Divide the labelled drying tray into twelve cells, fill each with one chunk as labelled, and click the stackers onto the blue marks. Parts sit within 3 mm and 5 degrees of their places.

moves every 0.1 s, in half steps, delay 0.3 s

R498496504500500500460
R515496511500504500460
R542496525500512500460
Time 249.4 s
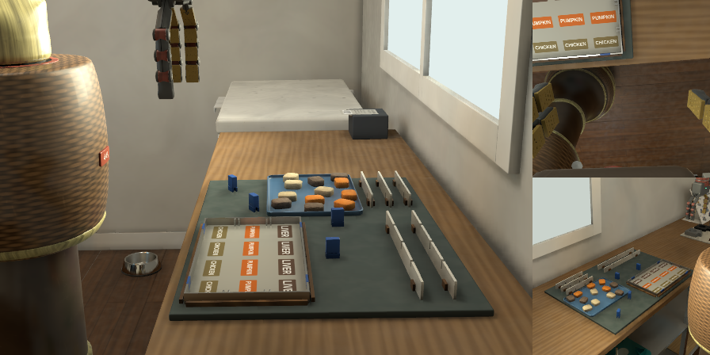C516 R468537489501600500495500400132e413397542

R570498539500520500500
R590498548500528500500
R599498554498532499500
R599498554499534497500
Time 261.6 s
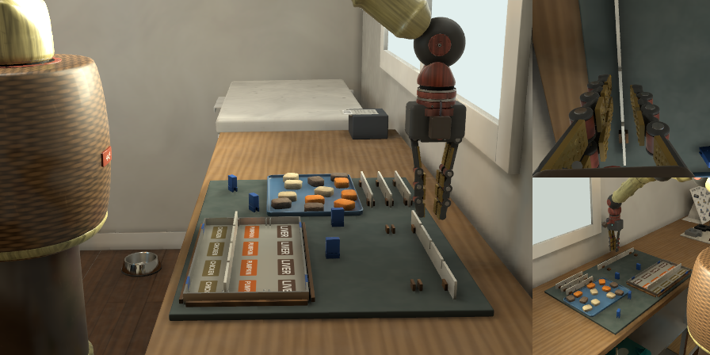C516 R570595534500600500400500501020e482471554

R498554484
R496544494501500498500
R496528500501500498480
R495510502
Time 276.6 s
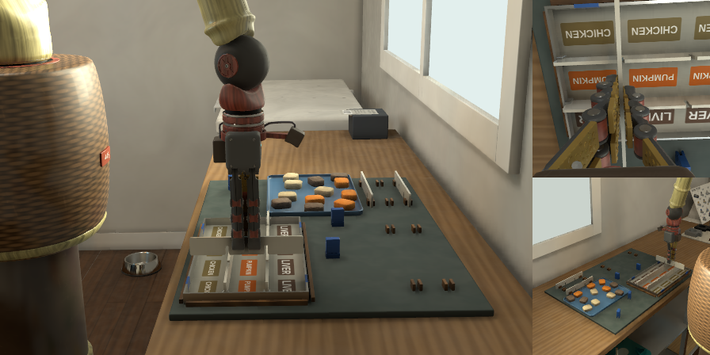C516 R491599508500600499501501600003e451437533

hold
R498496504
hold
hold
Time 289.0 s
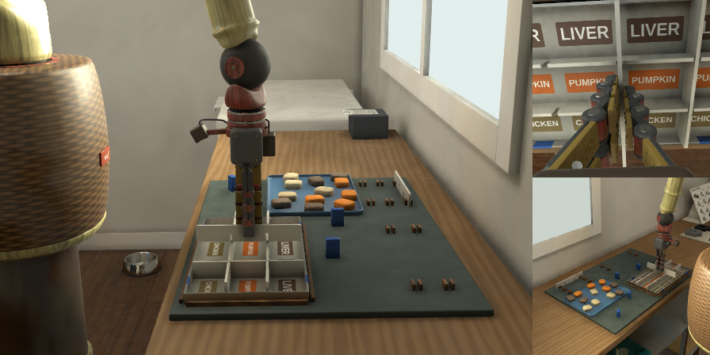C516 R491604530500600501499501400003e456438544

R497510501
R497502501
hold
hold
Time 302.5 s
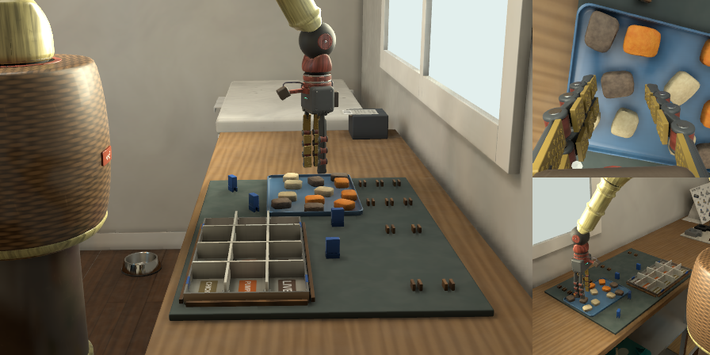C516 R528603638501600500526500404052e467451614

R498514504502498501500
R497532507502494501500
R494536504
R497524501500498500484
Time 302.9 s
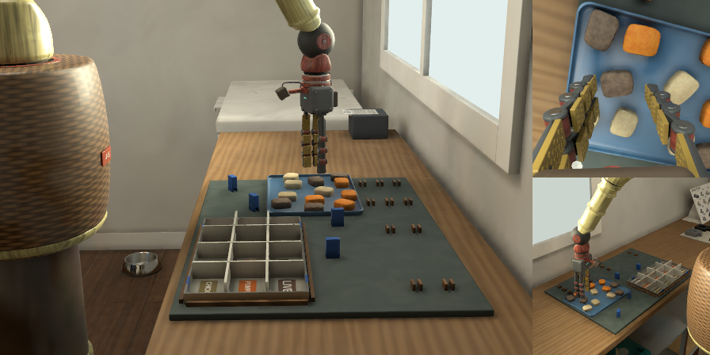C516 R528602638501600500527500404052e467451614

R498510499
R496502498
hold
hold
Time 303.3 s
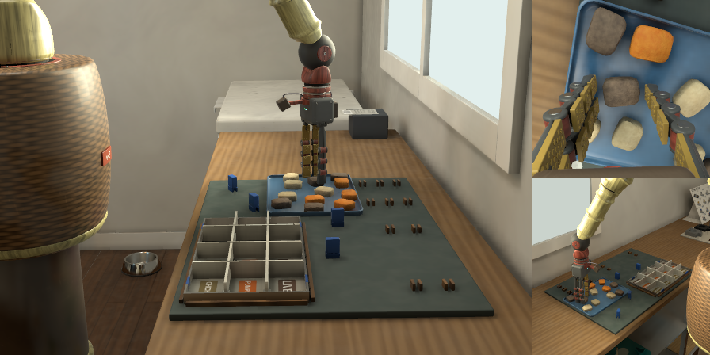C516 R528609639500600500530500404052e469457615

hold
hold
hold
hold
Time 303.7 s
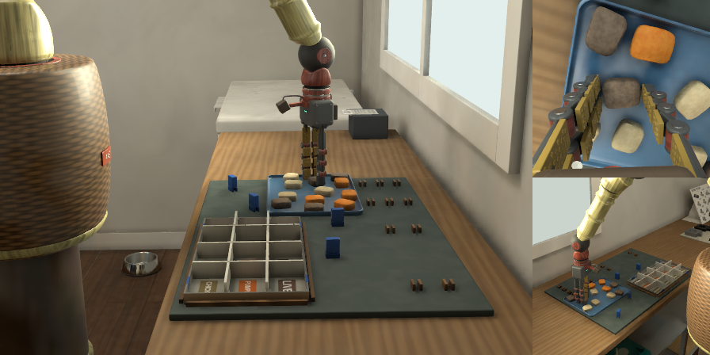C516 R528610639500600500530500404042e469457615

R498470495
R497444486500502500500
R495434456501504498500
R485450424500506500500
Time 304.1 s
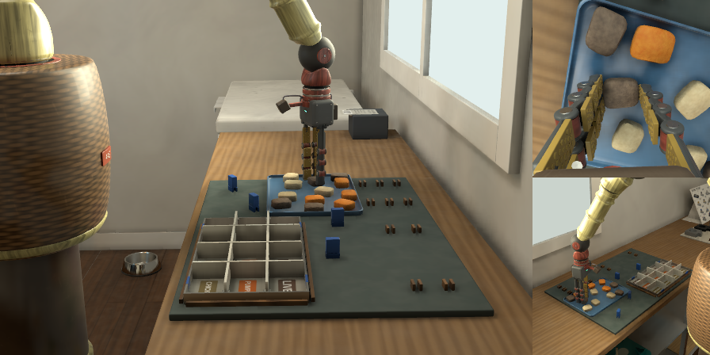C516 R528610639500600500530500404039e469458615

R484470401500506500500
R485488393500506500500
R483498393499506502500
R483498394499508502500
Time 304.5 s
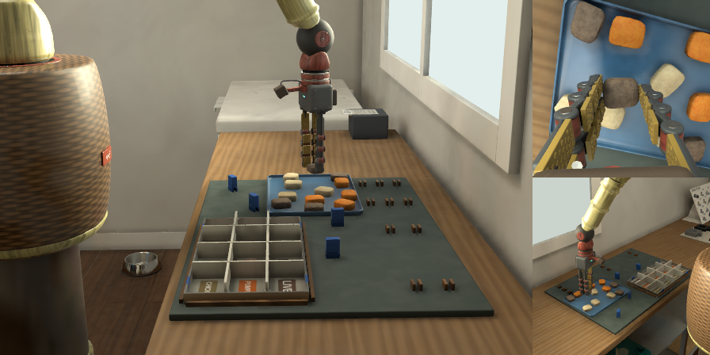C516 R527600630501600501527500404039e466447609

R481496394498508499500
R479496393498506499500
R483494393500506500500
R482498392499506502500
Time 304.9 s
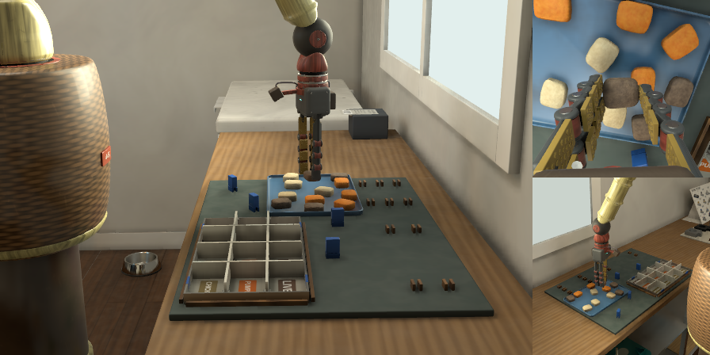C516 R524599608500600501522501403039e466442596

R483498393497506501500
R483498394498506499500
R483496394498508499500
R482496392498508499500
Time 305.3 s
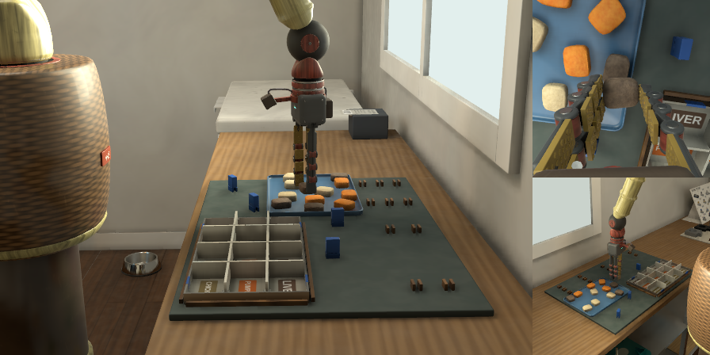C516 R520599585501600501518501402039e466440582

R482496392499506502500
R482496392499506502500
R483498393498508499500
R483498394498508499500
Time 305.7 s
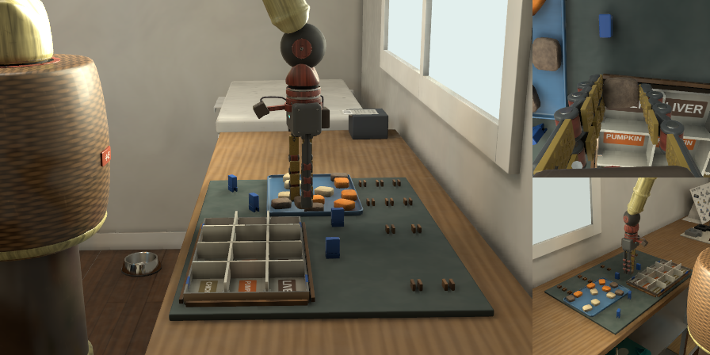C516 R517599562501600501512501401039e465439568

R483496394498506499500
R484496395498506499500
R483498394497506501500
R483498394499506502500
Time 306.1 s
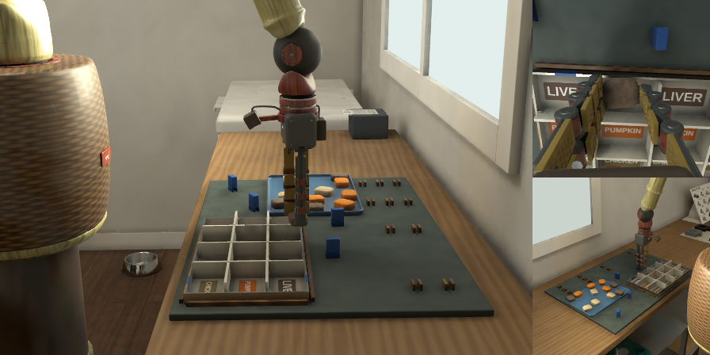C516 R513599539501600501507501400039e462440553

R484498395500506500500
R483500399498508499500
R487506420
R490510448
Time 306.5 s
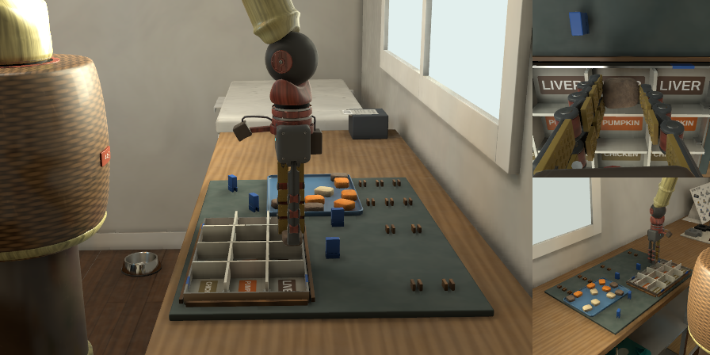C516 R510599516500600501503501400039e459442539

R493508475
hold
hold
hold
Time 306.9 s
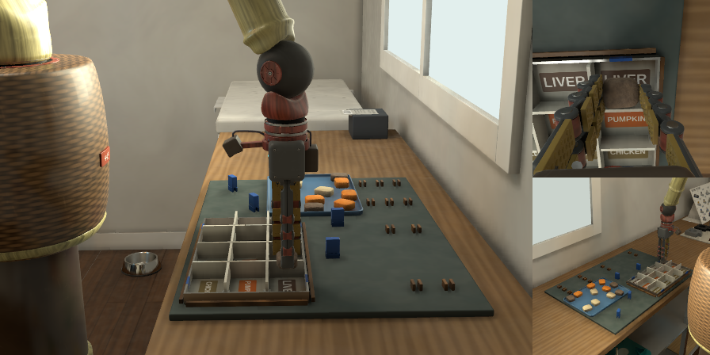C516 R507601498501600501499501400039e456446529

hold
hold
R498496504
hold
